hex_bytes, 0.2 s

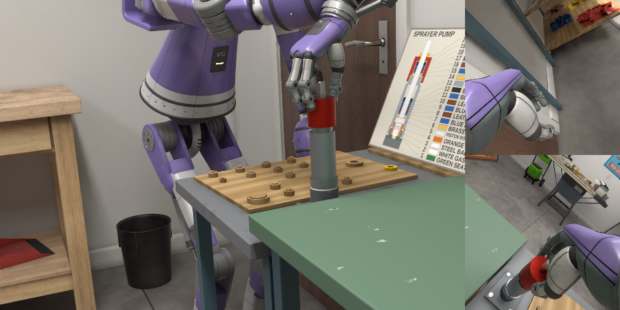R 139 148 1023, 1 100 -1, -85 0 -52, 40, tips 12 19 124, 24 73 125, 6 73 125, -10 43 56. L 271 687 1701, 0 100 0, -61 0 79, 34, tips 15 -22 124, 21 -72 125, 4 -71 126, -12 -72 122. Base. Camera 1121, -2 22 97, 100 7 0

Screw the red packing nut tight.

7F9802806800800800BF180F7FF800800800800800800800800800800800800800800800800A43800800800800800800800800800800800800800800800
